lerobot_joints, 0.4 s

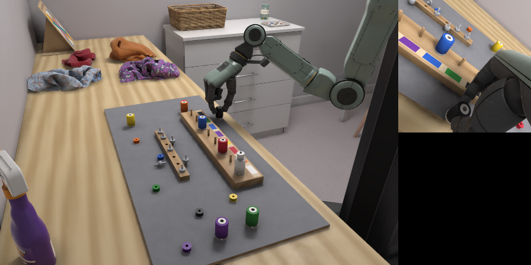R joints 38 3 119 24 -91 -34, 493 -201 46, 1 0 -100, 100 6 1, 10, tips 19 35 148, 21 75 150, 8 53 83, -14 48 73. Torso joints 617. Camera 867 746 512, -26 -83 -48, -95 30 0
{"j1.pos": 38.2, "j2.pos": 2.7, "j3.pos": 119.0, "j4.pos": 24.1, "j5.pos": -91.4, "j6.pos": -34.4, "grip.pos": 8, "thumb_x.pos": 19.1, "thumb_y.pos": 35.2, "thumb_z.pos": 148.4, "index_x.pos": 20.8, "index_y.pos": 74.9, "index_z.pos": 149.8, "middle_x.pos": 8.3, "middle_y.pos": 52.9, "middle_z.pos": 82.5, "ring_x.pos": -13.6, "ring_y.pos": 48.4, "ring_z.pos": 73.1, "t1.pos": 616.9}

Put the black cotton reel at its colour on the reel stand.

{"j1.pos": 37.3, "j2.pos": 5.2, "j3.pos": 119.9, "j4.pos": 23.6, "j5.pos": -94.3, "j6.pos": -32.3, "grip.pos": 0, "thumb_x.pos": 20.2, "thumb_y.pos": 43.4, "thumb_z.pos": 146.2, "index_x.pos": 21.8, "index_y.pos": 66.3, "index_z.pos": 147.6, "middle_x.pos": 8.3, "middle_y.pos": 52.9, "middle_z.pos": 78.0, "ring_x.pos": -13.6, "ring_y.pos": 50.0, "ring_z.pos": 68.9, "t1.pos": 617.0}
